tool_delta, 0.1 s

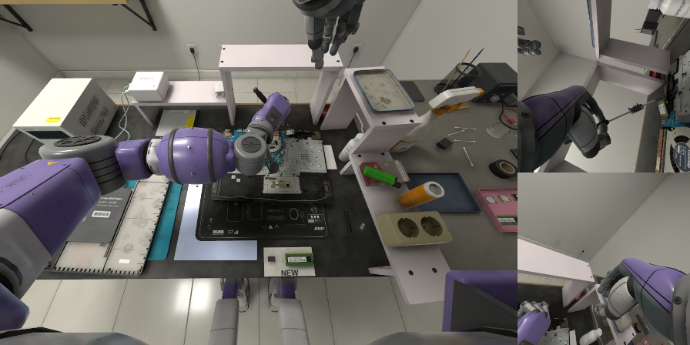R 122 183 339, 25 96 14, 56 -26 79, 21, tips 15 29 125, 23 64 125, 6 65 125, -10 40 66. L 40 375 407, -12 57 82, -67 56 -49, 0, tips 17 -37 105, 19 -54 108, 7 -45 63, -10 -42 56. Base. Head 0 63. Camera 499, 0 89 45, 100 0 0

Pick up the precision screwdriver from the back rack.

R509506511510489512501t500500500i500500500m500500500r500500499 L505482488519487520501t504474481i507527475m500500500r500500500 E500499
